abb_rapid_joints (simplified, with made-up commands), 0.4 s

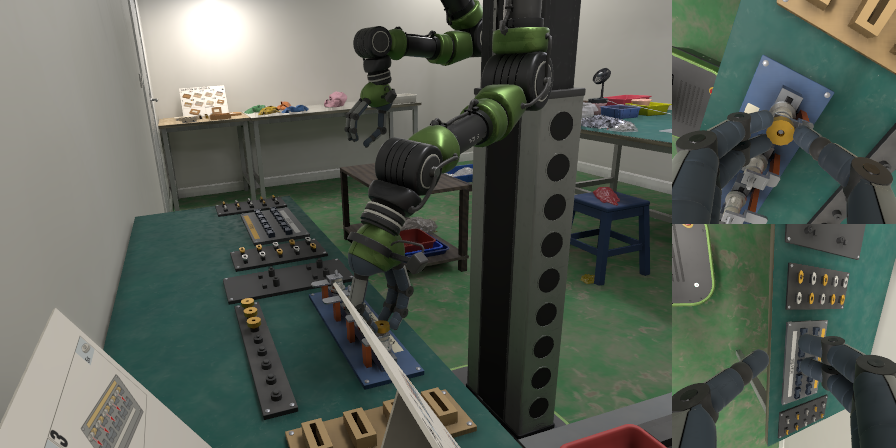R joints -9 -46 143 0 -108 2, 224 -198 249, 47 7 -88, 87 12 48, 26, tips 0 -22 145, 12 21 147, -12 21 147. L joints 26 -6 86 7 -42 170, 442 391 71, -2 0 -100, 94 33 -2, 17, tips 0 17 145, 12 -18 147, -12 -17 147. Torso joints 830. Base. Camera 706 1007 450, -30 -90 -31, -94 33 -6
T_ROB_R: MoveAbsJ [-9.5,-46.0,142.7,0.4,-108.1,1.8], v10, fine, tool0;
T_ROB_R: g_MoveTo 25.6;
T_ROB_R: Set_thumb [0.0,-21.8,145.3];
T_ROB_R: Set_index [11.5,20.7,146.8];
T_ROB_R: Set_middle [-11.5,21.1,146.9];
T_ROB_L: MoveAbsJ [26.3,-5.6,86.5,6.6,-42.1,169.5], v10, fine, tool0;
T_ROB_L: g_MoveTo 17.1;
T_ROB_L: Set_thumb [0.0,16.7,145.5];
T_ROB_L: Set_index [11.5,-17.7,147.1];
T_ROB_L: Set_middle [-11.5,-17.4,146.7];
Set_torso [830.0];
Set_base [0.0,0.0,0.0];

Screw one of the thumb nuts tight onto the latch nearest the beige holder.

T_ROB_R: MoveAbsJ [-9.6,-46.0,142.7,0.4,-108.1,1.8], v10, fine, tool0;
T_ROB_R: g_MoveTo 25.5;
T_ROB_R: Set_index [11.5,20.4,146.7];
T_ROB_R: Set_middle [-11.5,20.8,146.9];
T_ROB_L: MoveAbsJ [29.8,-4.2,85.0,25.0,-49.4,137.6], v200, fine, tool0;
T_ROB_L: g_MoveTo 0.8;
T_ROB_L: Set_thumb [0.0,7.7,142.5];
T_ROB_L: Set_index [11.5,-9.7,144.1];
T_ROB_L: Set_middle [-11.5,-9.4,144.7];
